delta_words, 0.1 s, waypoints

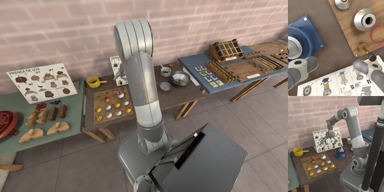R -130 598 622, 1 100 0, -98 1 21, 62, tips 0 -44 169, 30 124 157, 0 42 170, -30 124 157. Base. Camera 792, 0 80 59, 100 0 0

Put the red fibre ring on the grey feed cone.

R left 67 down 42 away 6 ccw 2 close 1t500501499i500500500m500500501r500500500 B499500500
